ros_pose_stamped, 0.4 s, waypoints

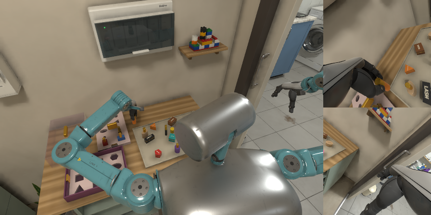R 398 -463 255, 0 0 -100, 100 0 0, 96, tips 15 -12 123, 21 106 124, 4 106 125. L 577 245 145, -1 0 -100, -98 19 1, 14, tips 14 -31 124, 24 -59 126, 6 -59 125. Base. Camera -146 208 826, 74 -12 -66, -19 -98 -3
right_pose: {position: {x: 0.3978, y: -0.4629, z: 0.2554}, orientation: {x: 0.707, y: 0.707, z: 0.000, w: 0.001}}
right_gripper: {position: 0.0960}
right_thumb: {thumb_x: 0.0151, thumb_y: -0.0119, thumb_z: 0.1231}
right_index: {index_x: 0.0212, index_y: 0.1056, index_z: 0.1242}
right_middle: {middle_x: 0.0040, middle_y: 0.1062, middle_z: 0.1253}
left_pose: {position: {x: 0.5771, y: 0.2450, z: 0.1449}, orientation: {x: 0.636, y: -0.772, z: -0.002, w: 0.002}}
left_gripper: {position: 0.0135}
left_thumb: {thumb_x: 0.0144, thumb_y: -0.0308, thumb_z: 0.1241}
left_index: {index_x: 0.0236, index_y: -0.0593, index_z: 0.1256}
left_middle: {middle_x: 0.0059, middle_y: -0.0594, middle_z: 0.1247}
base: {forward: 0.0000, left: 0.0000, turn_left: 0.000}

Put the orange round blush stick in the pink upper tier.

right_pose: {position: {x: 0.3978, y: -0.4630, z: 0.2555}, orientation: {x: 0.707, y: 0.707, z: 0.000, w: 0.001}}
left_pose: {position: {x: 0.6764, y: 0.3202, z: 0.1394}, orientation: {x: 0.790, y: -0.613, z: -0.001, w: -0.001}}
left_gripper: {position: 0.0000}
left_thumb: {thumb_x: 0.0150, thumb_y: -0.0395, thumb_z: 0.1220}
left_index: {index_x: 0.0226, index_y: -0.0538, index_z: 0.1238}
left_middle: {middle_x: 0.0058, middle_y: -0.0564, middle_z: 0.1233}
base: {forward: -0.0001, left: 0.0001, turn_left: 0.000}
